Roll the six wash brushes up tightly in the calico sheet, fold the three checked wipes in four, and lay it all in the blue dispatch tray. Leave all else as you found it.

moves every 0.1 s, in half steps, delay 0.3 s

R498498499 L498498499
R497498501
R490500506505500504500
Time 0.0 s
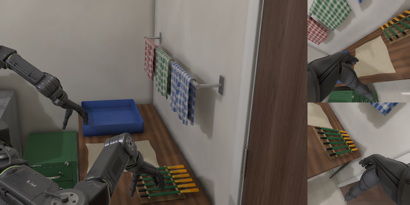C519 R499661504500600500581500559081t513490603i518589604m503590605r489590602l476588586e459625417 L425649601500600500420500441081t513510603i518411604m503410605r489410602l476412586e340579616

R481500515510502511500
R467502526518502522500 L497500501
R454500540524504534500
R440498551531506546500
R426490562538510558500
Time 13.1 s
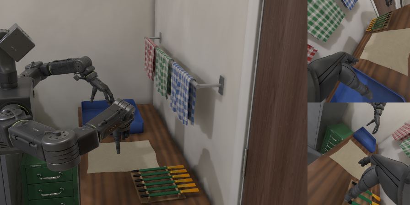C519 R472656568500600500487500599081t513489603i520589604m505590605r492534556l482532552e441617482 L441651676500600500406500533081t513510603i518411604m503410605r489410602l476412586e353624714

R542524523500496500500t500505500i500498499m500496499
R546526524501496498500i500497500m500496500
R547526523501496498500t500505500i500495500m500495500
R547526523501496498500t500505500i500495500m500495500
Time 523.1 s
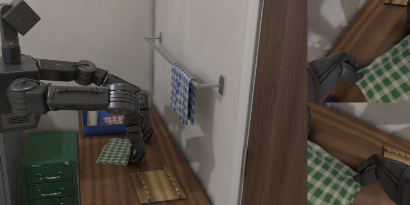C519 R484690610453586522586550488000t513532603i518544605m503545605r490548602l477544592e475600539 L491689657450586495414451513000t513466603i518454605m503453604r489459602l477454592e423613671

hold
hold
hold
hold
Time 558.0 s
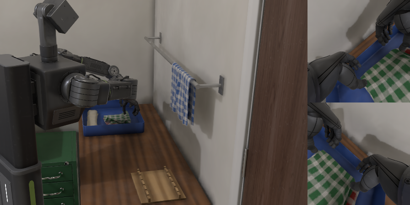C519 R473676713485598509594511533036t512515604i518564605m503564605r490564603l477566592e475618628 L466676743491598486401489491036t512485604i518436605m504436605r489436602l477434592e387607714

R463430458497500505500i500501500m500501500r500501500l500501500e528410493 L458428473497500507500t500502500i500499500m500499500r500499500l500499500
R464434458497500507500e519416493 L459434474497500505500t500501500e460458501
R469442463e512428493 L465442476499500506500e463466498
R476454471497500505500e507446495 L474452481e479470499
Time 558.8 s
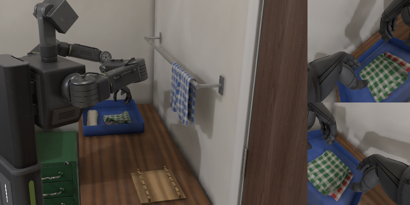C519 R462656703480598508593517533040t512513604i518565605m503566605r490566603l477568592e485597625 L455656736485598484402483491040t513487604i518435605m504434605r489434602l477432592e372593715

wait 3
R501498498
L502498496
hold
hold
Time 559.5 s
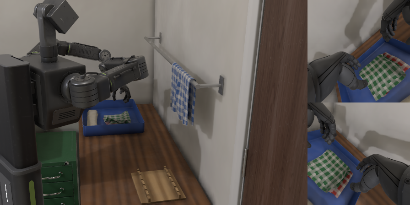C519 R462655702479597508593517533040t512513604i518565605m503566605r490566603l477568592e485594624 L454655736484597484402482491040t513487604i518435605m504434605r489434602l477432592e371592715

hold
R497504501
R496510503501502498500t501498500i500502500m500502500r500502500l500502500 L499498497
R496522509504502497500
R493532514504502495500t500497500i500503500m500502500r500503500l500502500
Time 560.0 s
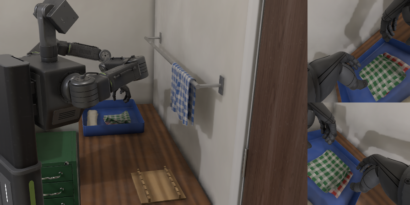C519 R462655702479597508593517533040t512513604i518565605m503566605r490566603l477568592e485594624 L454655736484597484402482491040t513487604i518435605m504434605r489434602l477432592e371592715

R490544522507502495500m500502500l500502500
R488550525508502493500t500498500i500502500m500502500r500502500l500502500e469554518 Le504500500
R487554527509504491500t500497500i500502500m500503500r500502500l500502500e465564517
R488554525509504491500e464572516
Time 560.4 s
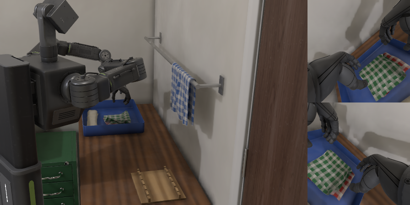C519 R461659704481598509593516532044t513511604i518568605m503568605r489568603l477570592e484597626 L454655736484597484402482491040t513487604i518435605m504434605r489434602l477432592e371592715

R489552523510504489500l500501500e460570514
R490550520508502488500e458566513
R492546516506502487500e461556508
R494540513506502487500e461552508
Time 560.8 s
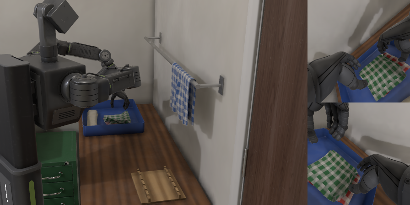C519 R459668709485598514595510531050t512508604i518570605m503571605r489570603l477572592e478605629 L454655736484597484402482491040t513487604i518435605m504434605r489434602l477432592e371591715

R494530508
R496520505503502493500
hold
hold
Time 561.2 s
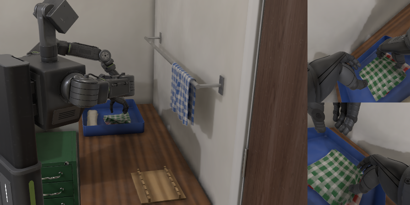C519 R458675712492598517595503530050t513508604i518570605m503571605r489570603l477573592e472615630 L454655736484597484402482491040t513487604i518435605m504434605r489434602l477432592e371591715

hold
hold
R500498496
R500502496
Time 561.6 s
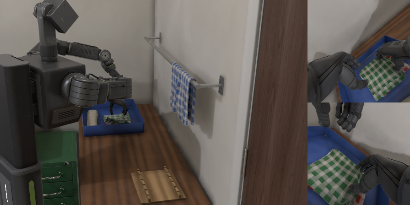C519 R458677713494598518596500530050t513508604i518570605m503571605r489570603l477573592e470618630 L454655736484597484402482491040t513487604i518435605m504434605r489434602l477432592e371591715

R499504493
R500508491
R499510488
R499510488
R499510488
R499510488
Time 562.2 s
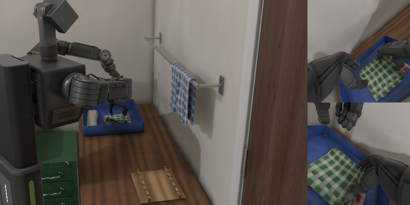C519 R458678713495598518596500530050t513508604i518570605m503571605r489570603l477573592e470618630 L454655736484597484402482491040t513487604i518435605m504434605r489434602l477432592e371591715

R499512488
R499512488
R499512488
R499510488
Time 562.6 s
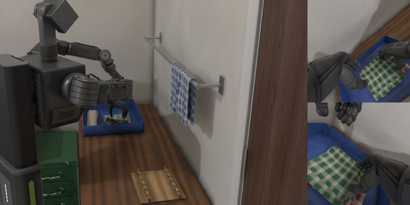C519 R458680711494598518596500530050t513508604i518570605m503571605r489570603l477573592e471619630 L454655736484597484402482491040t513487604i518435605m504434605r489434602l477432592e371591715

R499510488
R501510489
R500512491502500501500
R500512491
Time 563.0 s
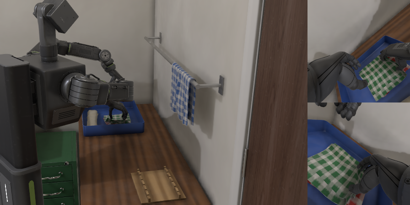C519 R457683710494598518596500530050t513508604i518570605m503571605r489570603l477573592e471621629 L454655736484597484402482491040t513487604i518435605m504434605r489434602l477432592e371591715

R498512490e500518496
R500512491
R499512493
R499514493
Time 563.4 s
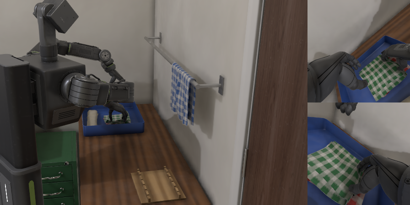C519 R457685709494598519596500530050t513508604i518570605m503571605r489570603l477573592e472622628 L454655736484597484402482491040t513487604i518435605m504434605r489434602l477432592e371591715

R497514492
R497514492
R499512493e494520495
R499512493e494522495
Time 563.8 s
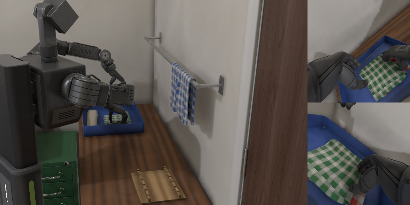C519 R457687708494598519596500530050t513508604i518570605m503571605r489570603l477573592e472624627 L454655736484597484402482491040t513487604i518435605m504434605r489434602l477432592e371591715

R499512493
hold
hold
R499502497
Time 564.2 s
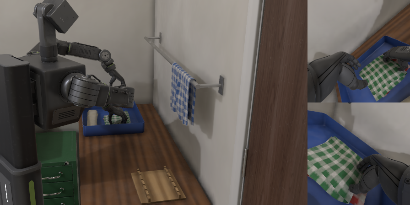C519 R457689707494598519596500530050t513508604i518570605m503571605r489570603l477573592e472627627 L454655736484597484402482491040t513487604i518435605m504434605r489434602l477432592e371591715

Rt500500501
Rm501500500
hold
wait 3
R499498497t499499500
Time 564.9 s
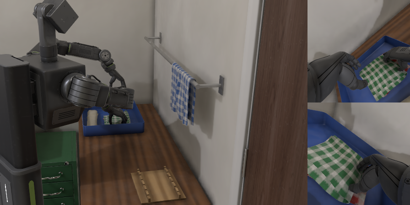C519 R457690707494598519596500530049t513509605i518570605m504571605r489570603l477573592e472628626 L454655736484597484402482491040t513487604i518435605m504434605r489434602l477432592e372591715

R499492497m499499501
R500482496e505478507
R500470496t499499499e507464512
R503456495497498501500e514446513
R503446493t500500499m500500499l500499500e517440510
R506436492496498505500t500501500e523432507
R510430489495498506500t500502500i500499500m500499499r500498500l500498500e524432505
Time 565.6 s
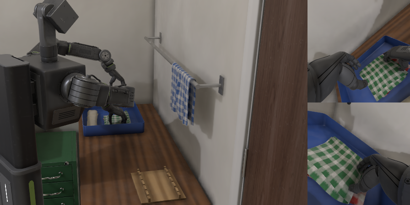C519 R457688707494598519596500530050t512508605i518570605m503570606r489570603l477573592e473625627 L454655736484597484402482491040t513487604i518435605m504434605r489434602l477432592e371591715

R512424488493498510500m500499500r500499500l500499500e530430497
R514420485492496512500m500500501r500498500l500498500e532430493
R514416485491496514500t501506500i500497500m500499500r500499500l500499500e531432491
R514416485491496514500t500501500i500499500m501500500e530432488
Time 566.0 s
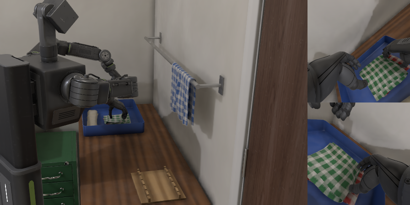C519 R458679706492598517595502531049t512509604i518570605m503570605r489570603l477571592e477615628 L454655736484597484402482491040t513487604i518435605m504434605r489434602l477432592e371591715

R512422484491496514500t500505500i500497500m500498500e524442487
R511432486492498512500t500499500i500500501m500499500e516446490
R508448488494498508500
R506464492496498505500i500501500
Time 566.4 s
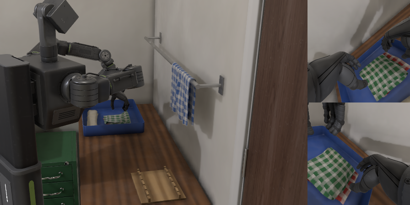C519 R460666704485598512594510532044t513512604i518568605m503569605r489569603l477570592e482603627 L454655736484597484402482491040t513487604i518435605m504434605r489434602l477432592e371591715

R503478495
hold
hold
hold
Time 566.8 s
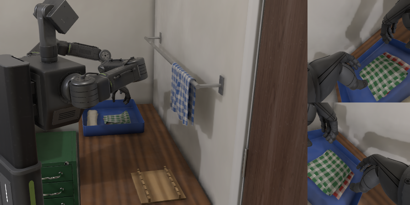C519 R461656702480598508593516533044t513512604i518568606m503568605r489569603l477570592e485596625 L454655736484597484402482491040t513487604i518435605m504434605r489434602l477432592e371591715

hold
B497501496
B488505483
B475510465
B463516449
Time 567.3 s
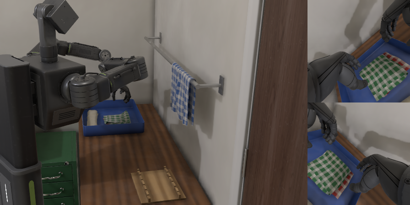C519 R461655702480598508593517533044t513511604i518568605m503568605r489569603l477570592e485595625 L454655736484597484402482491040t513487604i518435605m504434605r489434602l477432592e371591715

B455519439
B452521434
B454520435
B460518443
